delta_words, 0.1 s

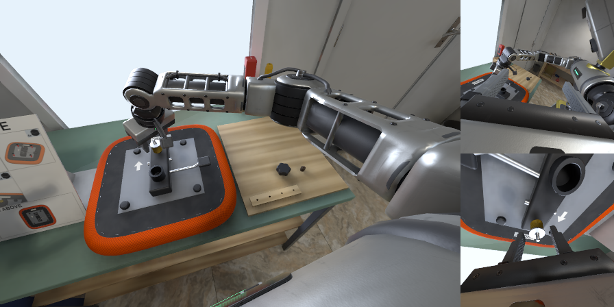R -222 382 363, -26 94 22, -63 0 -77, 51. L -346 101 43, 83 7 55, 55 -17 -82, 110. Base. Head -21 50. Camera 517, 0 77 64, 100 0 0

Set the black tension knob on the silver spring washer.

R right 5 up 29 tipaway 0 open 13 L right 0 B500500500
